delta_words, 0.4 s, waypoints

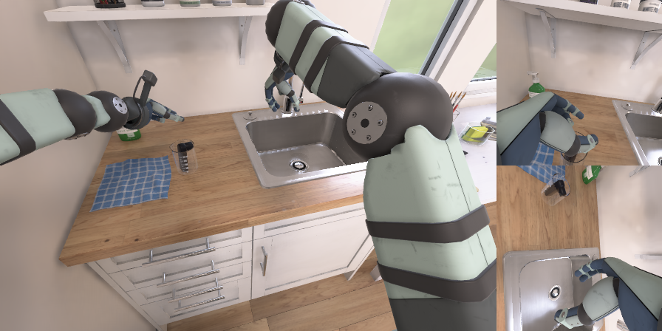R 96 247 522, 43 90 0, -62 29 73, 58, tips 12 3 104, 20 74 106, 6 74 105, -8 34 55. L -189 265 509, 65 57 50, 63 -4 -78, 20, tips 13 -17 104, 12 -62 105, 6 -37 62, -8 -34 55. Camera 477, 0 65 76, 100 0 0

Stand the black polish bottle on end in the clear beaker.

done
